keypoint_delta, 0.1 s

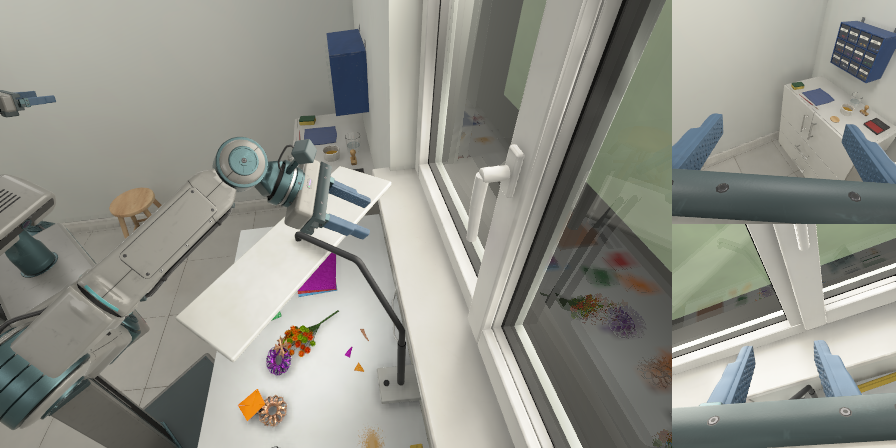R -3 403 446, 81 59 3, -11 19 -98, 54. L -992 391 1124, 48 29 83, 87 0 -50, 110. Camera 1849, -8 68 73, 99 11 0

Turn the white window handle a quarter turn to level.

R529484469513476504526463501 L500500500
